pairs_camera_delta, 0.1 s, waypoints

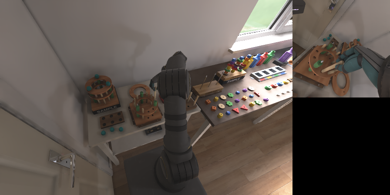R 58 -54 731, -4 64 77, -98 11 -14, 4, tips 12 31 104, 20 47 105, 5 48 105. Base. Camera 744, 0 -64 -76

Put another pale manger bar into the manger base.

position x=+1 y=+3 z=+6 rotation rx=+0.3 ry=+0.4 rz=+0.5 grip=-4 thumb thumb_x=+1 thumb_y=+8 thumb_z=-3 index index_x=-1 index_y=-5 index_z=-2 middle middle_x=+0 middle_y=-4 middle_z=-2 | base forward=+1 left=+0 turn_left=+0.0
